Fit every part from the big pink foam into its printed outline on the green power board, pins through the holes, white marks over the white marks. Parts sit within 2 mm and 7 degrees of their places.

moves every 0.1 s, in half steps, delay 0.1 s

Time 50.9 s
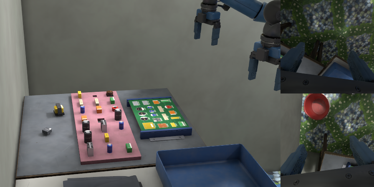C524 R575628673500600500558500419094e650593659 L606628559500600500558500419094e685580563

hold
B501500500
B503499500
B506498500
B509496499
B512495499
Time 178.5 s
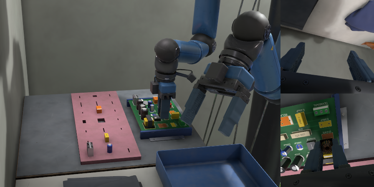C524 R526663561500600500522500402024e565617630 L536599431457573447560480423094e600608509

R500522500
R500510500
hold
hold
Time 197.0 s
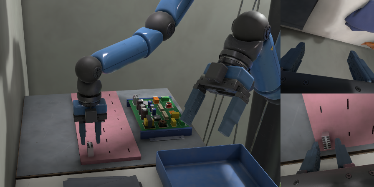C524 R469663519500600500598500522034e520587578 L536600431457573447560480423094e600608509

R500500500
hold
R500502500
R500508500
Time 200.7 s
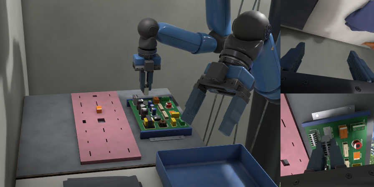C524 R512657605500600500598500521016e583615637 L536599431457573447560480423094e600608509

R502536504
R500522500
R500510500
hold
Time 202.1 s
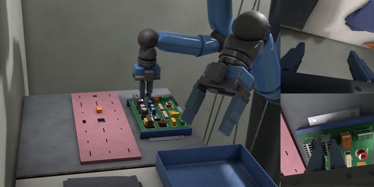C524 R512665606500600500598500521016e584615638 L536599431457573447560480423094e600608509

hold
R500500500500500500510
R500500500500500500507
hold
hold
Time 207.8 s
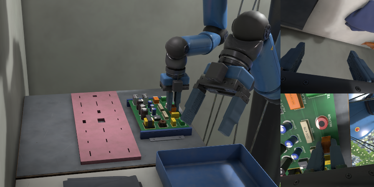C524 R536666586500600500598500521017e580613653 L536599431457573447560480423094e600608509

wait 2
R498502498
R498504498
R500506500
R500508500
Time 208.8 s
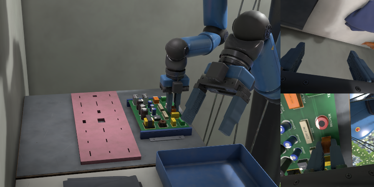C524 R536667586500600500598500521017e580613652 L536599431457573447560480423094e600609509

hold
hold
hold
R500504500498500500490
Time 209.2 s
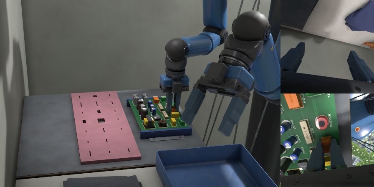C524 R536667586500600500598500521017e580613652 L536599431457573447560480423094e600608509

R500508500
R500512500
R500518500
R500522500
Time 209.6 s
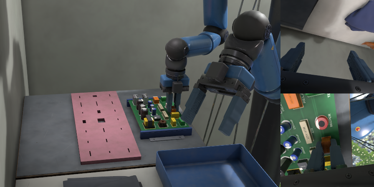C524 R536668586500600500598500521017e581613653 L536599431457573447560480423094e600608509

R500520500500500500500
R500520500
R500518500
R500510500
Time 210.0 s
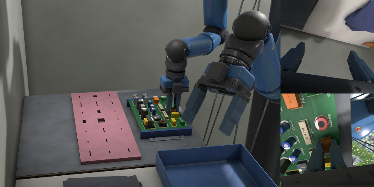C524 R536668586500600500598500521017e580613652 L536599431457573447560480423094e600608509

R500502500
hold
R500500500
hold
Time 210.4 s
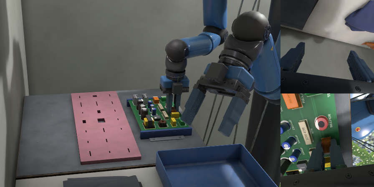C524 R536668586500600500598500521017e581613653 L536600431457573447560480423094e600609509

hold
R500500500500500500510
R500500500500500500507
hold
hold
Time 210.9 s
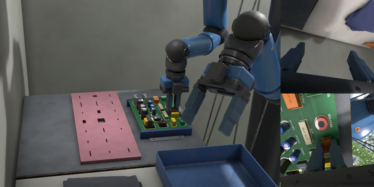C524 R536668586500600500598500521019e580613653 L536599431457573447560480423094e600608509

hold
R500490500
R500476500
R498456502
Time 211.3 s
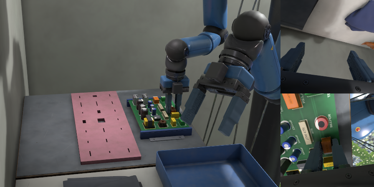C524 R536667586500600500598500521024e580613653 L536599431457573447560480423094e600608509

R496440506500502500500
R485440513500508500500
R471450525500514500500
R454468542500522500500
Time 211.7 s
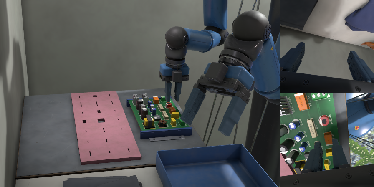C524 R534655588500600499599500517024e582613650 L536599431457573447560480423094e600608509

R438486558500530500500
R423496569500538500500
R413500579502542500500
R409502582502544500500
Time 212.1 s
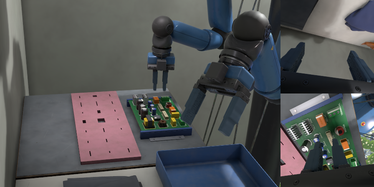C524 R519651602500600499600500492024e585615639 L536599431457573447560480423094e600608509

R409502582502544500500
R409500582502544502500
R409500582502546502500
R411502583502544500500
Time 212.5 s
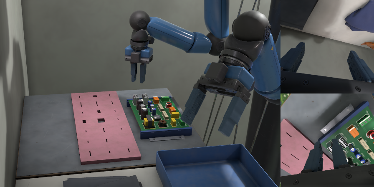C524 R499652620500600499591499459024e573617630 L536599431457573447560480423094e600608509

R415502577502542500500
R427500565502536502500
R442500552502528502500
R463504535502518500500
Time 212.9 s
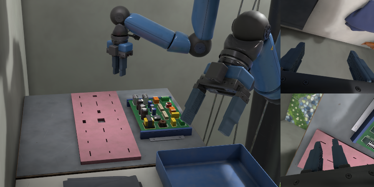C524 R482652635500600499576499435024e557617630 L536599431457573447560480423094e600608509

R479506519502510500500
R490504508
hold
hold
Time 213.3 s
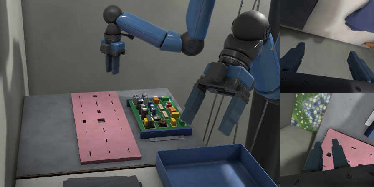C524 R478653639500600500571500430024e554617630 L536599431457573447560480423094e600608509

hold
hold
hold
hold
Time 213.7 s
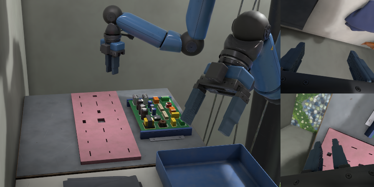C524 R478653639500600500571500430024e554617630 L536599431457573447560480423094e600608509

hold
hold
hold
hold
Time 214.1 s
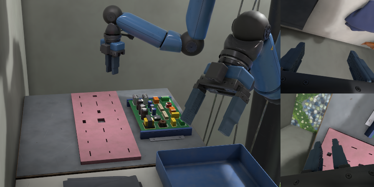C524 R478653639500600500571500430024e554617630 L536599431457573447560480423094e600608509

done
